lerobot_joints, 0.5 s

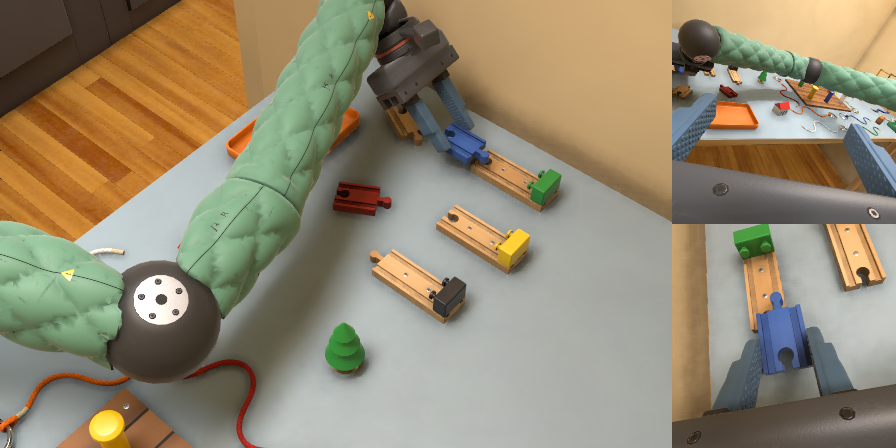R joints 73 23 -76 87 30 -109 -79, 936 -110 45, 45 -55 -71, -77 -64 0, 39. L joints 18 41 9 127 -63 70 -22, 600 277 265, 19 -98 -7, -96 -20 20, 110. Torso joints 525. Camera 688 -935 900, 7 63 -77, 99 -14 -3
{"right_j1.pos": 73.3, "right_j2.pos": 22.9, "right_j3.pos": -76.1, "right_j4.pos": 87.0, "right_j5.pos": 29.5, "right_j6.pos": -109.3, "right_j7.pos": -78.7, "right_grip.pos": 35, "left_j1.pos": 18.1, "left_j2.pos": 40.8, "left_j3.pos": 9.4, "left_j4.pos": 126.7, "left_j5.pos": -63.3, "left_j6.pos": 69.9, "left_j7.pos": -22.3, "left_grip.pos": 100, "t1.pos": 525.4}

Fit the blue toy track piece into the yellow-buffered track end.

{"right_j1.pos": 71.6, "right_j2.pos": 30.4, "right_j3.pos": -75.3, "right_j4.pos": 96.1, "right_j5.pos": 30.0, "right_j6.pos": -110.7, "right_j7.pos": -78.1, "right_grip.pos": 0, "left_j1.pos": 18.0, "left_j2.pos": 40.8, "left_j3.pos": 9.4, "left_j4.pos": 126.6, "left_j5.pos": -63.2, "left_j6.pos": 69.9, "left_j7.pos": -22.4, "left_grip.pos": 100, "t1.pos": 525.4}
